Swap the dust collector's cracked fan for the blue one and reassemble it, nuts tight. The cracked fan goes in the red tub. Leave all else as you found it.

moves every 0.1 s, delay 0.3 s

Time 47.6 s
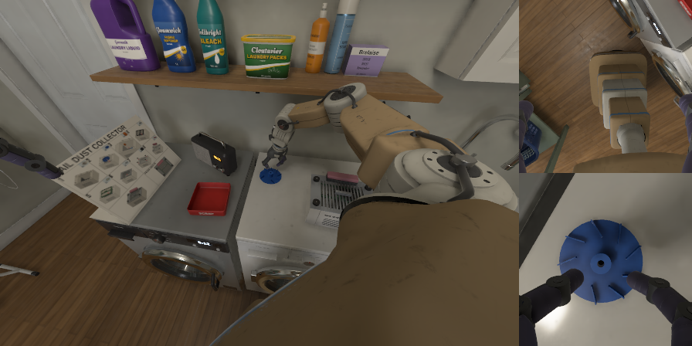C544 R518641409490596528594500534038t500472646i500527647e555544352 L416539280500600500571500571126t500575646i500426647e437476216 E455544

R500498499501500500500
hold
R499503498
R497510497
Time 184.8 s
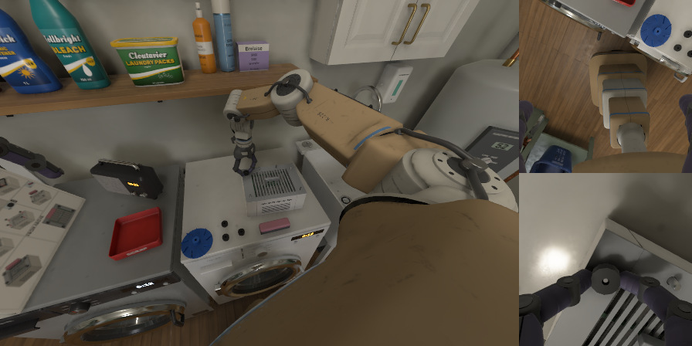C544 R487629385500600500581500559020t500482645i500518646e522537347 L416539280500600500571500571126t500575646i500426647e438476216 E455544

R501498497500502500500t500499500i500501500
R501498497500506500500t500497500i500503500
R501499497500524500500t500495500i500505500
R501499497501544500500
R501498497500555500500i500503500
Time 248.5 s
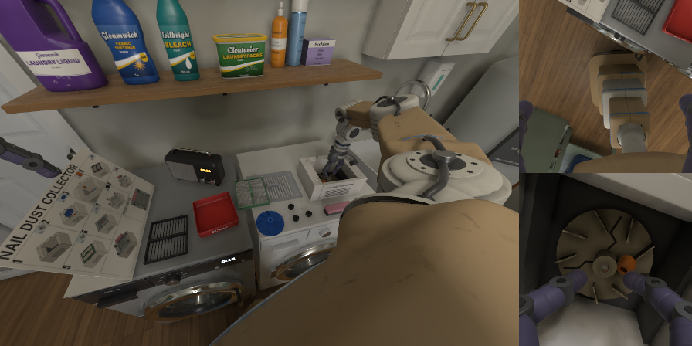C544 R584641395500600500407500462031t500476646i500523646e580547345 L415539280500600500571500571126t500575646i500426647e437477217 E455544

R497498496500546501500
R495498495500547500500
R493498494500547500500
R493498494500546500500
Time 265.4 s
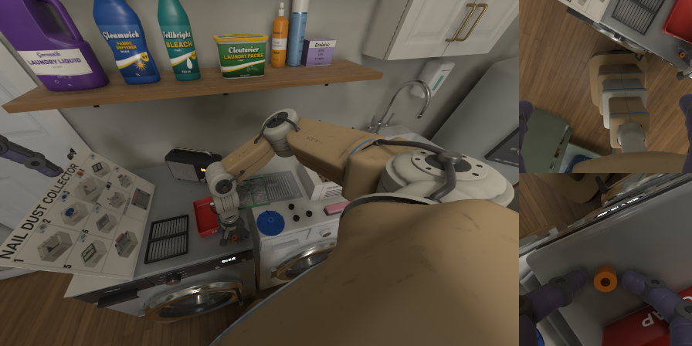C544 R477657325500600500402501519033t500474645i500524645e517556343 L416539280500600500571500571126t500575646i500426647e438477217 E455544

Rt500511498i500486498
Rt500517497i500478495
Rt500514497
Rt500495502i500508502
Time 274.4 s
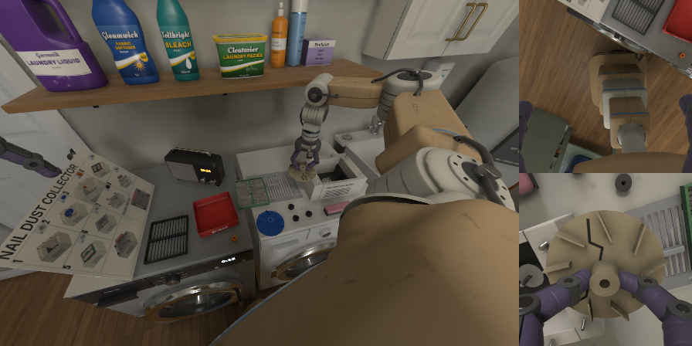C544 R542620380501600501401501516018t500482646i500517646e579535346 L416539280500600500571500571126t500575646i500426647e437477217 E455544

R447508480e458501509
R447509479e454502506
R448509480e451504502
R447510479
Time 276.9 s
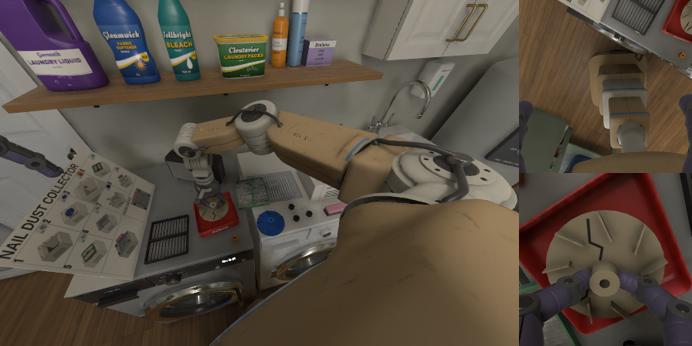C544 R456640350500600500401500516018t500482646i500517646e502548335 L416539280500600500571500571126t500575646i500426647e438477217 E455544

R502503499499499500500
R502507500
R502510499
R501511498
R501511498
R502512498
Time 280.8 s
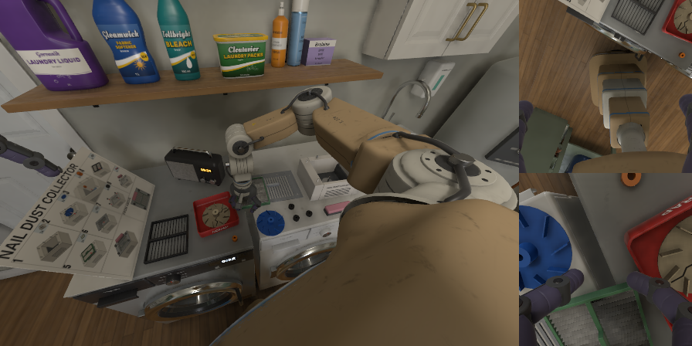C544 R490641345500600500401500516038t500473646i500527646e534546351 L416539280500600500571500571126t500575646i500426647e438477217 E455544

R532506494
R520503496
hold
R502499498
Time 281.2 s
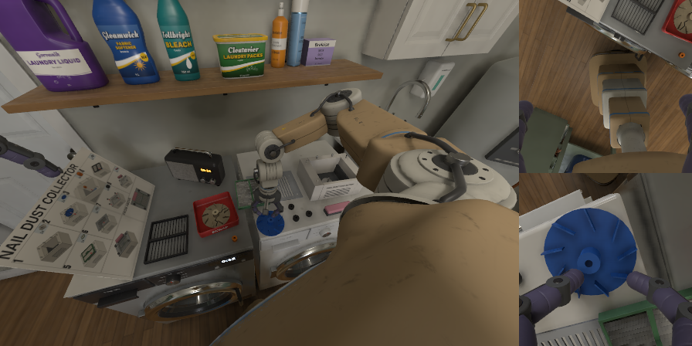C544 R509644342500600500401500516038t500472646i500527646e552547352 L416539280500600500571500571126t500575646i500426647e437477217 E455544

hold
hold
hold
hold
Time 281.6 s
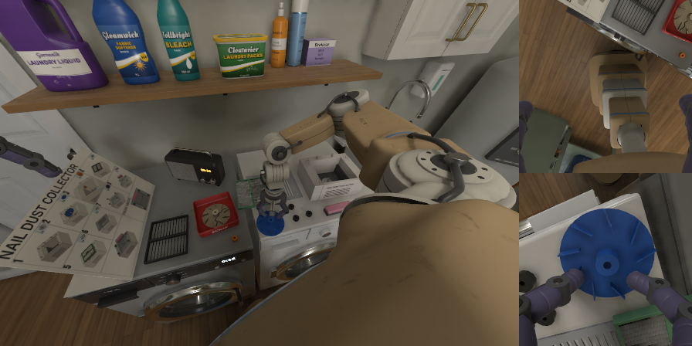C544 R513645342500600500401500516038t500472646i500527646e557547352 L416539280500600500571500571126t500575646i500426647e437477217 E455544

R499499499
hold
hold
hold
R499506498
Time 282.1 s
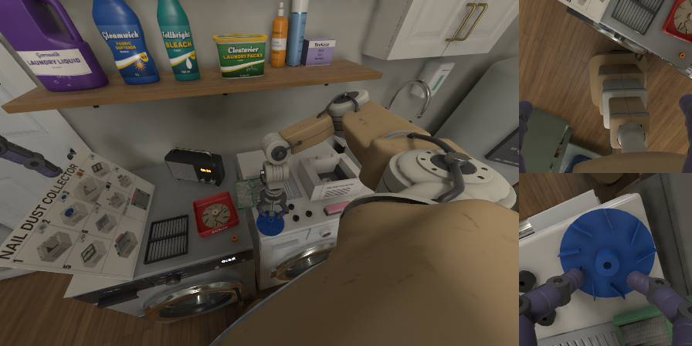C544 R513645342500600500401500516038t500472646i500527646e557547352 L416539280500600500571500571126t500575646i500426647e437477217 E455544

R499514498501500501500
R499515499
R500511499
R500509499
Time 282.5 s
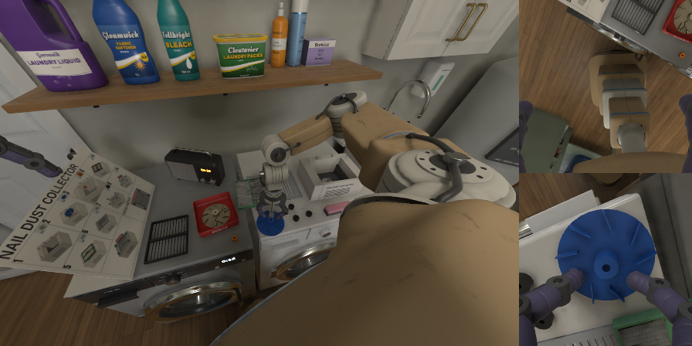C544 R512648342500600500401500516038t500473646i500527646e556548352 L416539280500600500571500571126t500575646i500426647e438477217 E455544

R500509498500500500500
R500505499
hold
hold
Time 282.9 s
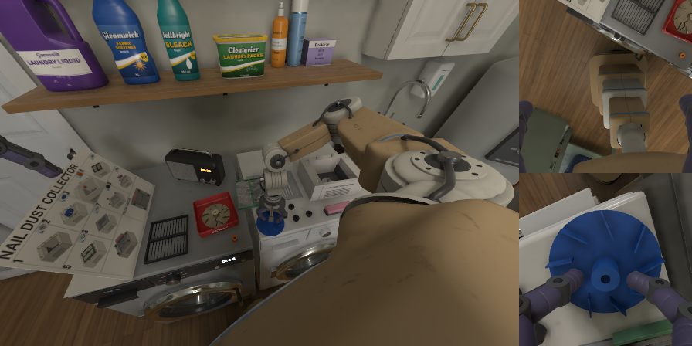C544 R512653342500600500401500516038t500472646i500527646e555552351 L416539280500600500571500571126t500575646i500426647e438477217 E455544

hold
Rt500505500i500496500
hold
Rt500505500i500496500
Rt500505500i500496500
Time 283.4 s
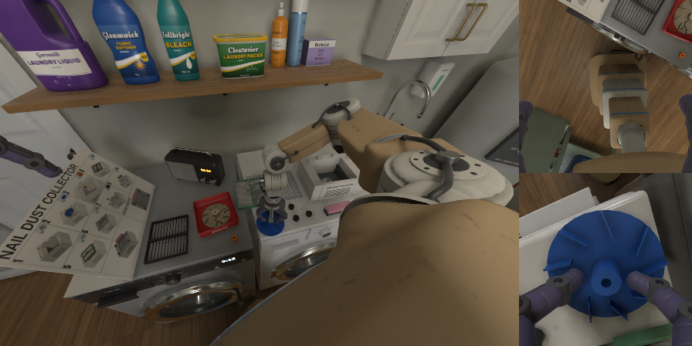C544 R512654342500600500401500516038t500473646i500527646e555552351 L416539280500600500571500571126t500575646i500426647e438477217 E455544

Rt500505500i500496500
Rt500505500i500496500
Rt500505500i500496500
Rt500503499i500496499
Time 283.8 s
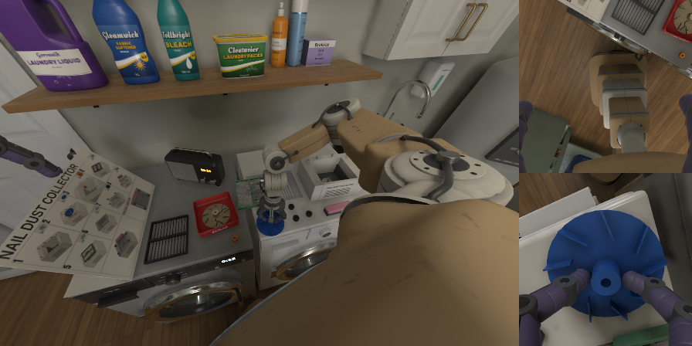C544 R512654342500600500401500516026t500479646i500522646e555552351 L416539280500600500571500571126t500575646i500426647e438477217 E455544

Rt500507497i500488496
Rt500511495i500481493
Rt500512495i500481493
Rt500513495i500481493
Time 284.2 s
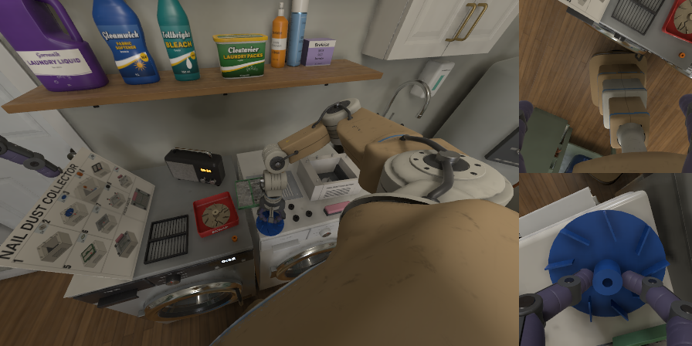C544 R512654342500600500401500516022t500482646i500521647e555552351 L416539280500600500571500571126t500575646i500426647e438477217 E455544

hold
R500498498
hold
R500495498
R500490499
R501480504
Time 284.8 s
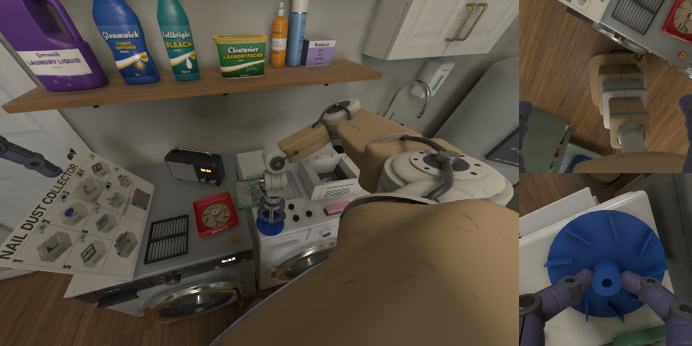C544 R512654342500600500401500516020t500483646i500519646e555552351 L416539280500600500571500571126t500575646i500426647e438477217 E455544

R503468513e510480502
R509459522e516474501
R517458527
R524462530
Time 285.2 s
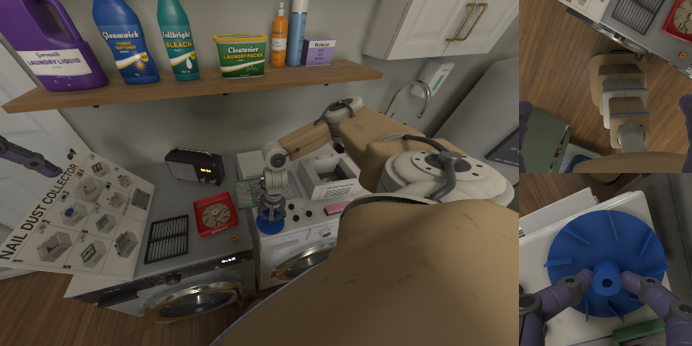C544 R512650343500600500401499516020t500483646i500519646e556550351 L416539280500600500571500571126t500575646i500426647e438477217 E455544

R530465533
R534469534500499499500
R537474533e523489491
R539478532e520489491
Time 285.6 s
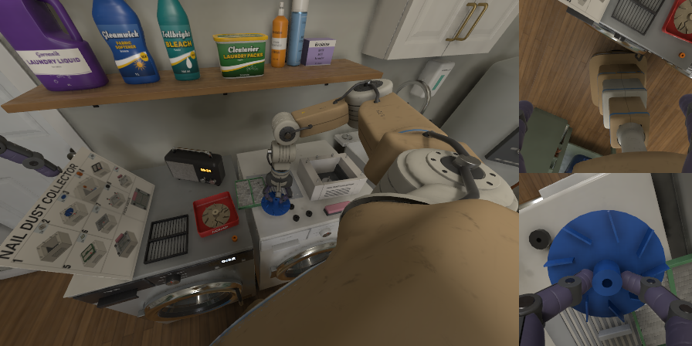C544 R519634354499600500401499516020t500483646i500519646e567540351 L416539280500600500571500571126t500575646i500426647e438477217 E455544

R541480532
R543482532501499500500
R545484531
R546487529
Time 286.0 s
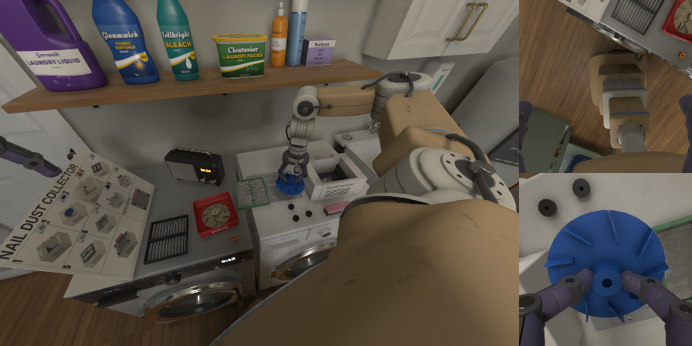C544 R534622369499600500401499515019t500483646i500519646e579535346 L416539280500600500571500571126t500575646i500426647e437477217 E455544

R547489528
R549492527501499498500
R550494524e491493504
R550499518
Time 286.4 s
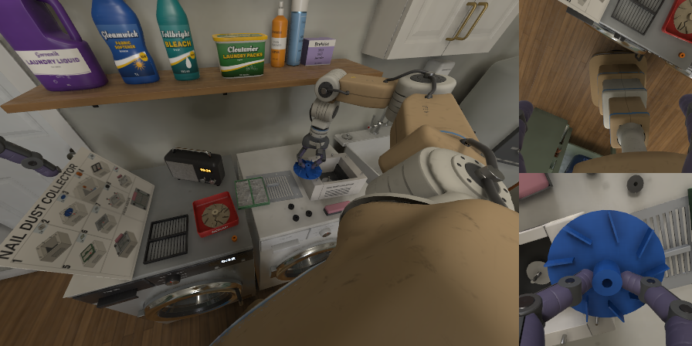C544 R553616383498600500401498514019t500483646i500519646e585535343 L416538280500600500571500571126t500575646i500426647e437477217 E455544

R547504510
R537509502
R518510500
R504508498
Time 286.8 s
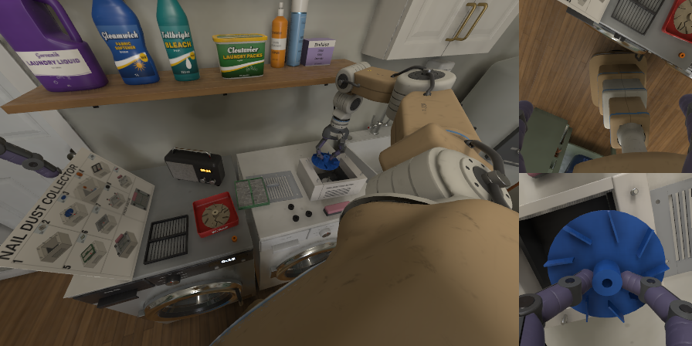C544 R574615394498600499401498513019t500483646i500519646e584534343 L416539280500600500571500571126t500575646i500426647e437477217 E455544

R499503498
hold
R500498498
hold
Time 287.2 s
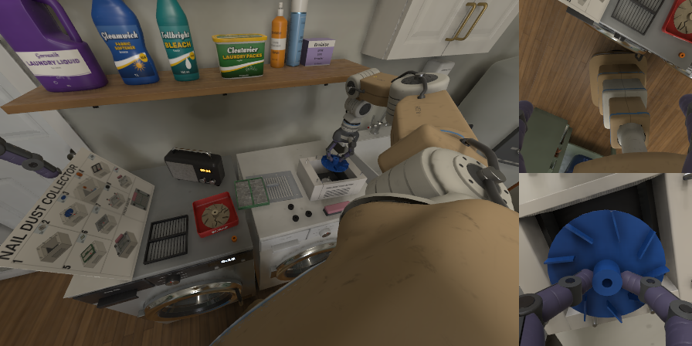C544 R584620395499600500401499513019t500483646i500519646e584536343 L415539280500600500571500571126t500575646i500426647e437477217 E455544

R501502498
R501510498501500501500
R501518497
R500523497
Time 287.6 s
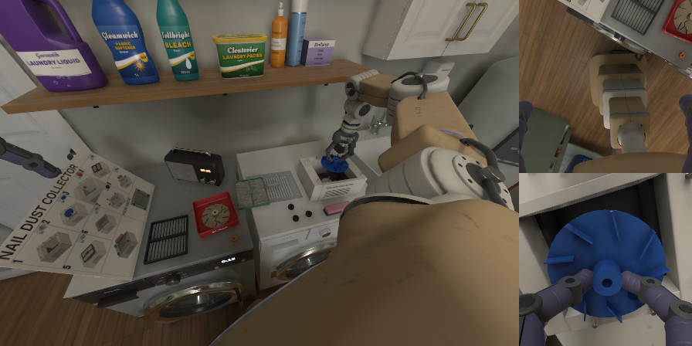C544 R584620395500600500401500513019t500483646i500519646e584536343 L415539280500600500571500571126t500575646i500426647e437477217 E455544

R500524498
R500524498
R500523497
R499518497
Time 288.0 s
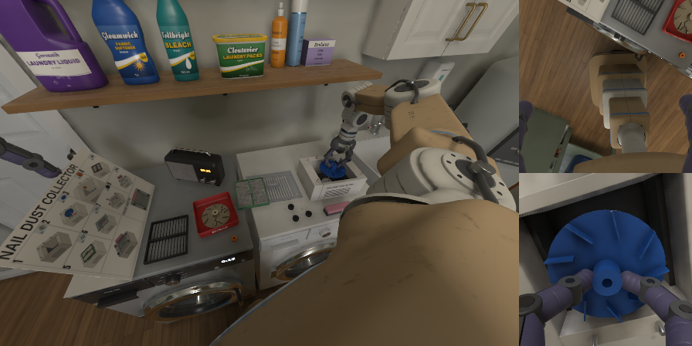C544 R584629395499600500401499513019t500483646i500519646e584539344 L415539280500600500571500571126t500575646i500426647e437477217 E455544

R500513498
R500508498
R500505498
R500503498
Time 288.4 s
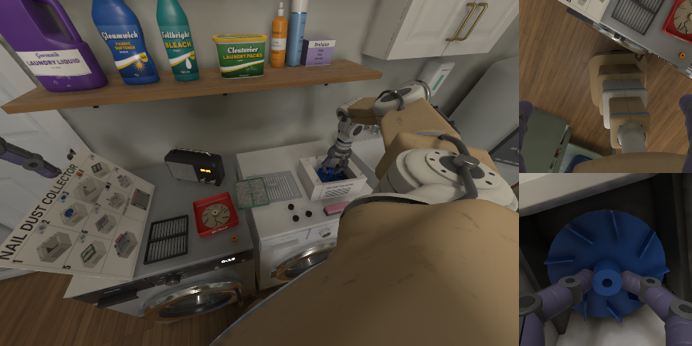C544 R584639395499600500401499513019t500483646i500519646e582543345 L415539280500600500571500571126t500575646i500426647e437477217 E455544

R500502498
hold
hold
hold
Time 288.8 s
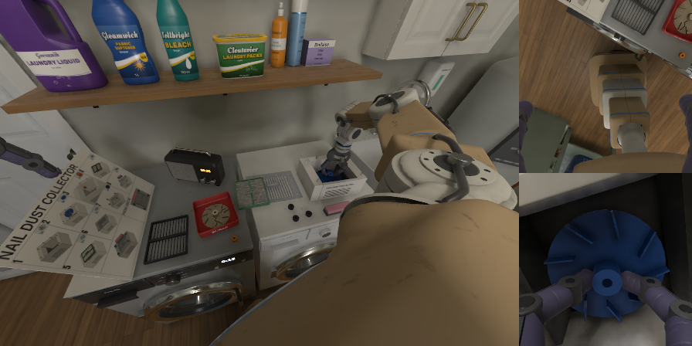C544 R585642395499600501401499513019t500483646i500519646e580545345 L415539280500600500571500571126t500575646i500426647e437477217 E455544

hold
R500497497
hold
R499497497
R499497497
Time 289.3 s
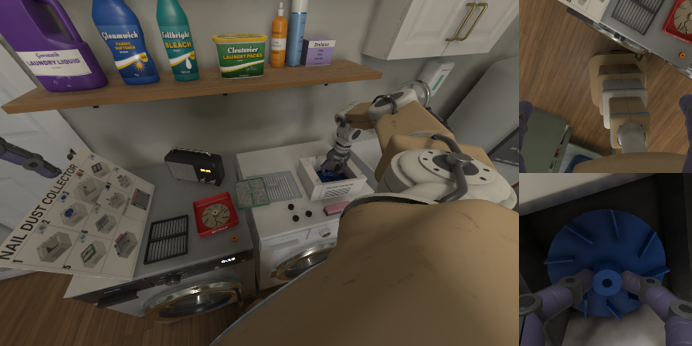C544 R585643395499600501401499513019t500483646i500519646e580545345 L415539280500600500571500571126t500575646i500426647e437477217 E455544

hold
hold
R500505498
R500512498
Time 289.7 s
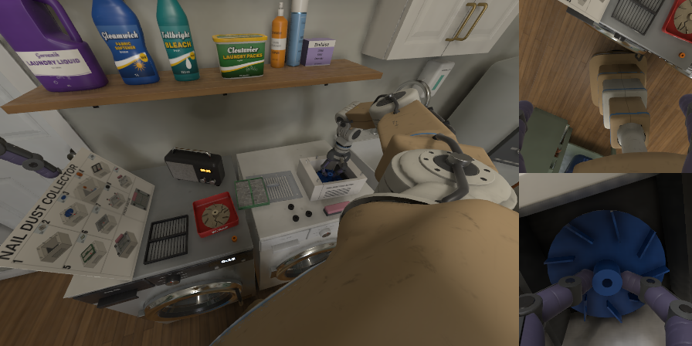C544 R585642395499600501401499513019t500483646i500519646e581545345 L415539280500600500571500571126t500575646i500426647e437477217 E455544

R500515498
R499513498
R500507497
R500501497500500500500
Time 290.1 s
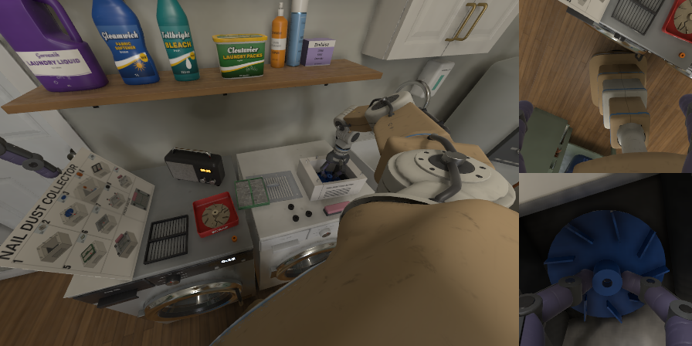C544 R585646395499600501401499513019t500483646i500519646e579547345 L415539280500600500571500571126t500575646i500426647e437477217 E455544

hold
hold
Rt500509497i500485495
Rt500503499i500495498
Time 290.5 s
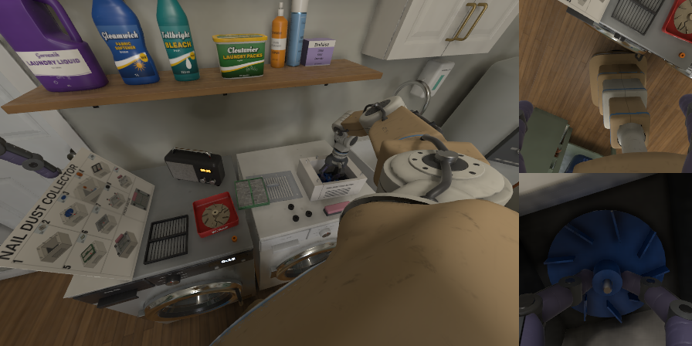C544 R584650395499600500401499513019t500483645i500519646e578550346 L416539280500600500571500571126t500575646i500426647e437477217 E455544

Rt500499500i500501500
Rt500497500i500503500
Rt500495500i500505500
Rt500490500i500508500
Rt500492500i500506500
Rt500495500i500503500
hold
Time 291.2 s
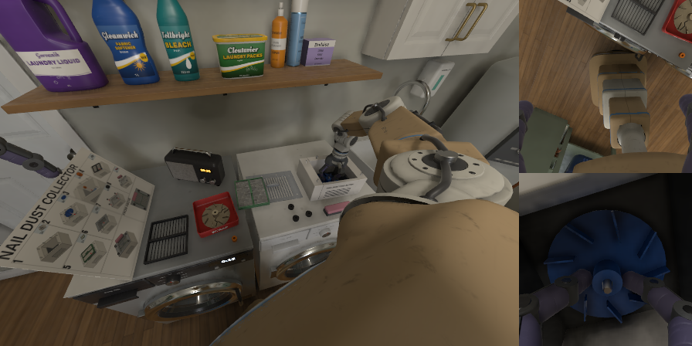C544 R585650395499600500401499513027t500479646i500523646e577550346 L416539280500600500571500571126t500575646i500426647e437477217 E455544

hold
R500495498
R500485498
R500475498
R500469497
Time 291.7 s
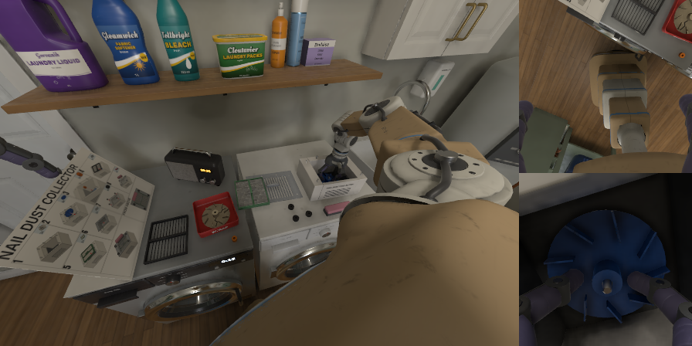C544 R584650395499600500401499513038t500472646i500527646e577550346 L416539280500600500571500571126t500575646i500426647e437477217 E455544

R500466497
R500465497
R499466497
R499465497
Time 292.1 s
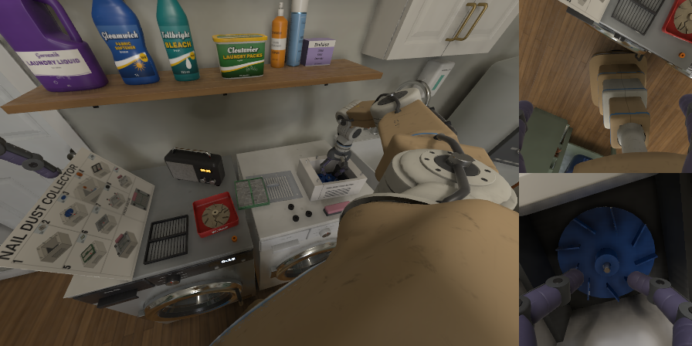C544 R585639395499600501401499513038t500472646i500527646e581545345 L416539280500600500571500571126t500575646i500426647e437477217 E455544

R496465497500499500500
R480471495500496500500
R461479492501492501500
R449489485501489501500
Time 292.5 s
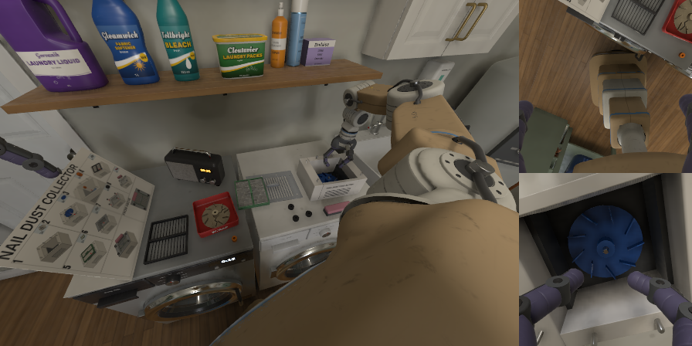C544 R584625395499600501401498513038t500472646i500527646e585539343 L415539280500600500571500571126t500575646i500426647e437477217 E455544

R446497478502488501500
R446502473502488501500
R446506469502488502500
R446509468501488502500
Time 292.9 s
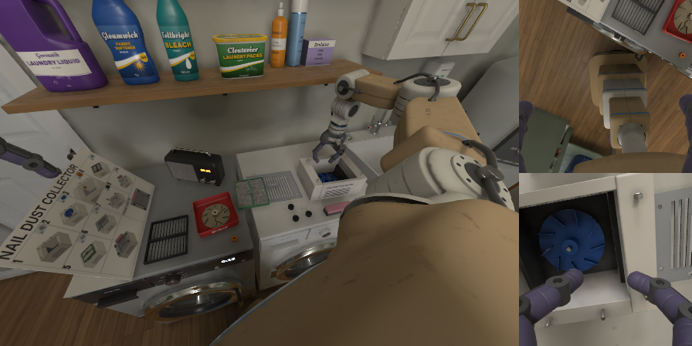C544 R567618391498600503400498500038t500472646i500527646e587537341 L415539280500600500571500571126t500575646i500426647e437477217 E455544

R448510467501488502500
R448511466501489502500e481497510
R449513465502489502500e475495512
R451513465502489502500e470499514
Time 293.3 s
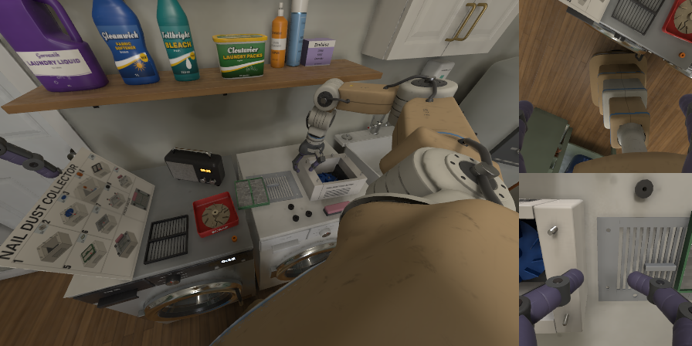C544 R545622380496600506402497482038t500472646i500527646e587537342 L416539280500600500571500571126t500575646i500426647e437477217 E455544

R452514464501489501500e465502514
R453515463501489501500e459504514
R453516462502489501500e453505512
R453515461502490501500
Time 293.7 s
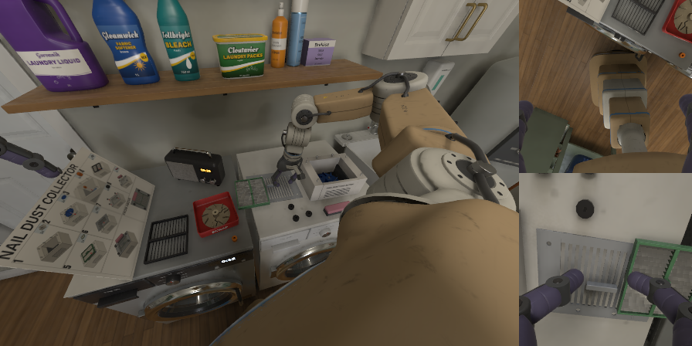C544 R523628366494599509406497466038t500472646i500527646e577536347 L416539280500600500571500571126t500575646i500426647e437477217 E455544

R456516462502491501500
R456516460502490501500
R458516460502490501500
R460516459502491501500e444514490
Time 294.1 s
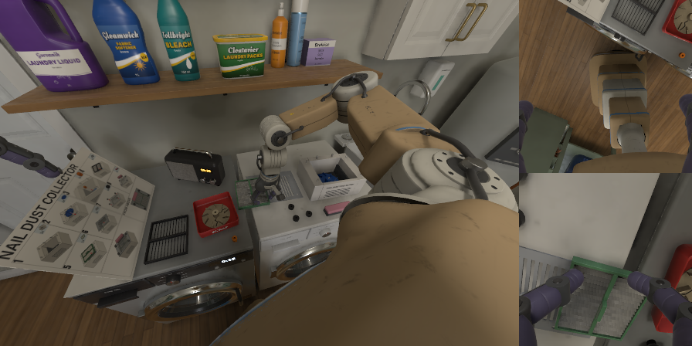C544 R503635350492599511412498452038t500472646i500527646e557538352 L416539280500600500571500571126t500575646i500426647e437477217 E455544

R462517457502492501500e444515485
R471513463501494500500
R480509472501496500500
R491504485
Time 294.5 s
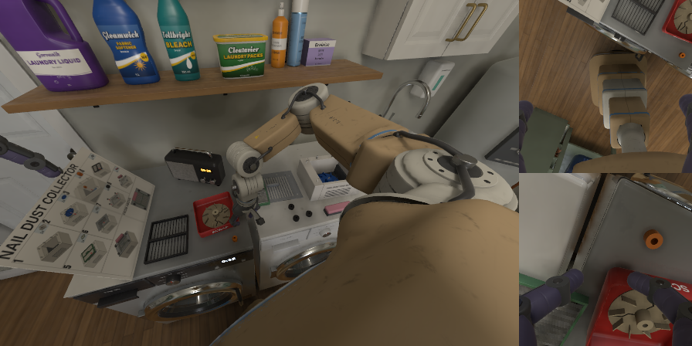C544 R485643333490599513420499440038t500472646i500527646e532544351 L416539280500600500571500571126t500575646i500426647e438477217 E455544

R498500494500499501500
hold
hold
hold
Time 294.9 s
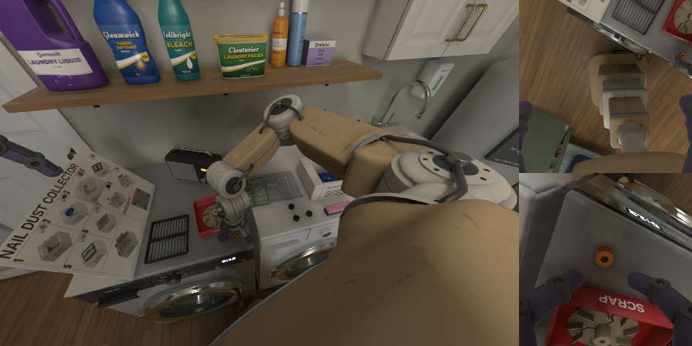C544 R478646324489598514423500436038t500472646i500527646e518549345 L416539280500600500571500571126t500575646i500426647e438477217 E455544

hold
R500499499
R500499500
hold
hold
